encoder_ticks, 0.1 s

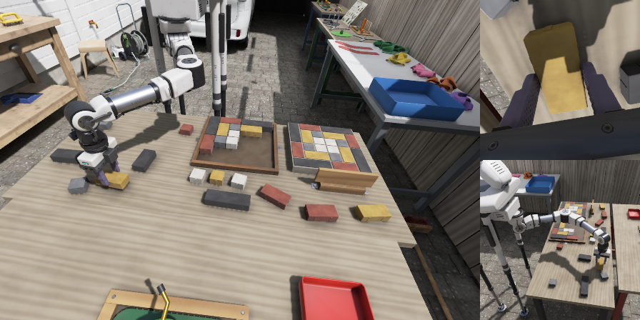R joints -29 90 94 72 88 87 54, 861 -70 850, -1 -1 -100, -99 10 0, 49. Torso joints 612. Base. Camera 1328 365 1405, -74 -2 -68, -9 99 6
1713,3078,3113,2862,3048,3034,2661,49,612,0,0,2048

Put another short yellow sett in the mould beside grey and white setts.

1680,3109,3092,2899,3026,3061,2657,39,612,0,0,2048
